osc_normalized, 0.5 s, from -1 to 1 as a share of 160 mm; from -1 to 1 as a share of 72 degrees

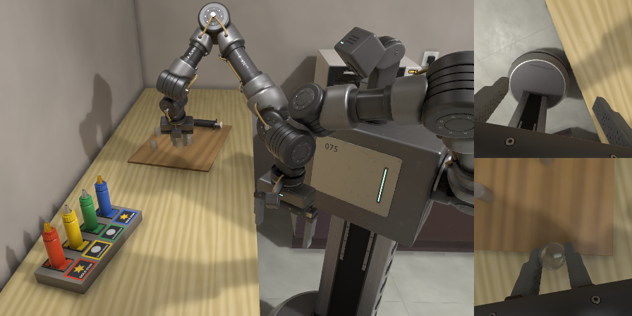R 100 -659 113, -31 -27 -91, -65 76 0, 29. L 384 -45 213, 0 0 -100, 0 -100 0, 110. Base. Camera 938 256 742, -69 -53 -49, -62 79 1

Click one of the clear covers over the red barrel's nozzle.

[0.689, 0.158, 0.238, -0.002, -0.002, 0.337, 1.00, 0.000, 0.000, 0.000, 0.000, 0.000, 0.000, -1.00, 0.000, 0.000, 0.000]
